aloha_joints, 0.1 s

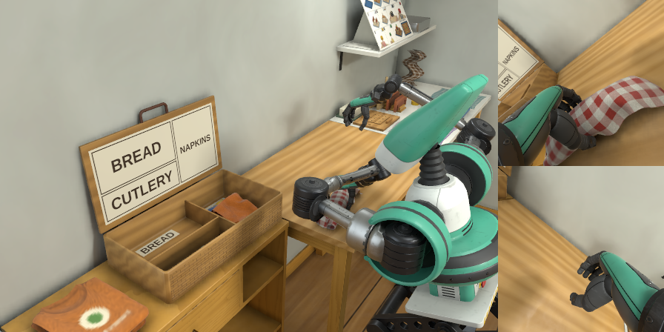R joints 114 91 -74 102 88 -72 10, 530 -467 1000, 9 0 -100, 100 2 9, 41, tips 15 19 124, 21 75 125, 4 75 125, -12 75 122, -28 77 109. L joints 105 -9 -95 98 45 -103 109, 443 -177 833, 17 2 -98, -98 -9 -17, 63, tips 16 -1 124, 21 -80 125, 4 -78 126, -13 -75 122, -28 -90 109. Torso joints 135. Base. Camera -155 1133 1712, 53 -71 -46, -80 -60 0
[1.839, -0.157, -1.653, 1.709, 0.783, -1.796, 1.896, 0.66, 0.016, -0.001, 0.124, 0.021, -0.080, 0.125, 0.004, -0.078, 0.126, -0.013, -0.075, 0.122, -0.028, -0.090, 0.109, 1.994, 1.592, -1.290, 1.772, 1.529, -1.260, 0.169, 0.42, 0.015, 0.019, 0.124, 0.021, 0.075, 0.125, 0.004, 0.075, 0.125, -0.012, 0.075, 0.122, -0.028, 0.077, 0.109, 0.135, 0.000, 0.000, 0.000]

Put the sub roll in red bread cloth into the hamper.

[1.849, -0.152, -1.633, 1.715, 0.793, -1.808, 1.885, 0.50, 0.015, -0.011, 0.125, 0.021, -0.076, 0.126, 0.004, -0.076, 0.125, -0.013, -0.073, 0.122, -0.028, -0.090, 0.109, 1.994, 1.592, -1.290, 1.772, 1.529, -1.260, 0.169, 0.43, 0.015, 0.019, 0.124, 0.021, 0.075, 0.125, 0.004, 0.075, 0.125, -0.013, 0.075, 0.122, -0.028, 0.077, 0.109, 0.135, 0.000, 0.000, 0.000]
